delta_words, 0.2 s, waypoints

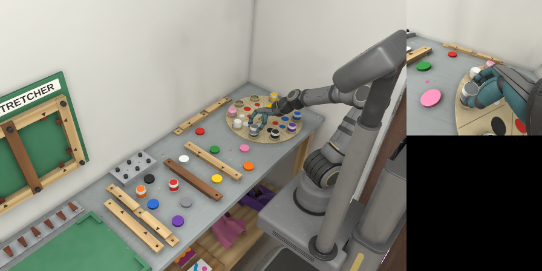R 203 972 1172, -40 86 -30, -60 0 80, 29, tips 12 17 104, 18 60 106, 4 60 105. Base. Camera 1019, -1 65 76, 100 1 0

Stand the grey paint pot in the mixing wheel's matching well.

R away 2 close 15t501518495i499487497m500494498 B499499500
